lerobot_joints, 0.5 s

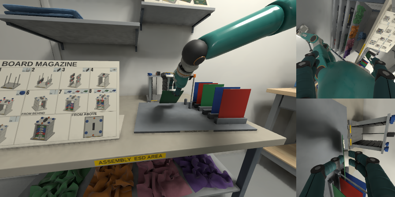R joints 32 104 -40 129 36 -71 104, 431 -521 129, 56 -52 -64, 47 -44 77, 5, tips 0 -11 145, 12 12 147, -12 12 146. L joints -53 30 52 131 -61 87 -59, 94 362 85, 40 -71 -58, 61 -27 75, 126, tips 0 75 145, 12 -74 147, -12 -74 147. Torso joints 479. Base. Head -46 16. Camera 173 -67 230, 67 -69 -28, -72 -70 0
{"right_j1.pos": 32.1, "right_j2.pos": 104.0, "right_j3.pos": -40.2, "right_j4.pos": 128.5, "right_j5.pos": 36.3, "right_j6.pos": -70.7, "right_j7.pos": 104.1, "right_grip.pos": 4, "right_thumb_x.pos": 0.0, "right_thumb_y.pos": -10.5, "right_thumb_z.pos": 144.5, "right_index_x.pos": 11.5, "right_index_y.pos": 11.7, "right_index_z.pos": 146.6, "right_middle_x.pos": -11.5, "right_middle_y.pos": 11.7, "right_middle_z.pos": 146.1, "left_j1.pos": -53.0, "left_j2.pos": 30.3, "left_j3.pos": 52.1, "left_j4.pos": 131.4, "left_j5.pos": -60.7, "left_j6.pos": 86.8, "left_j7.pos": -59.0, "left_grip.pos": 100, "left_thumb_x.pos": 0.0, "left_thumb_y.pos": 75.1, "left_thumb_z.pos": 145.4, "left_index_x.pos": 11.5, "left_index_y.pos": -74.0, "left_index_z.pos": 146.6, "left_middle_x.pos": -11.5, "left_middle_y.pos": -74.1, "left_middle_z.pos": 146.5, "t1.pos": 478.6, "forward.pos": 0.0, "left.pos": 0.0, "turn_left.pos": 0.0, "pan.pos": -45.9, "tilt.pos": 16.1}

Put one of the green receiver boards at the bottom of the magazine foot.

{"right_j1.pos": 27.9, "right_j2.pos": 84.0, "right_j3.pos": -49.1, "right_j4.pos": 124.0, "right_j5.pos": -6.2, "right_j6.pos": -85.9, "right_j7.pos": 112.5, "right_grip.pos": 0, "right_thumb_x.pos": 0.0, "right_thumb_y.pos": 20.5, "right_thumb_z.pos": 125.5, "right_index_x.pos": 11.5, "right_index_y.pos": -15.6, "right_index_z.pos": 132.0, "right_middle_x.pos": -11.5, "right_middle_y.pos": -13.7, "right_middle_z.pos": 132.8, "left_j1.pos": -53.0, "left_j2.pos": 30.3, "left_j3.pos": 52.0, "left_j4.pos": 131.4, "left_j5.pos": -60.7, "left_j6.pos": 86.8, "left_j7.pos": -59.0, "left_grip.pos": 100, "left_thumb_x.pos": 0.0, "left_thumb_y.pos": 75.1, "left_thumb_z.pos": 145.4, "left_index_x.pos": 11.5, "left_index_y.pos": -74.0, "left_index_z.pos": 146.5, "left_middle_x.pos": -11.5, "left_middle_y.pos": -74.0, "left_middle_z.pos": 146.5, "t1.pos": 478.7, "forward.pos": 0.0, "left.pos": 0.1, "turn_left.pos": 0.0, "pan.pos": -45.9, "tilt.pos": 16.1}
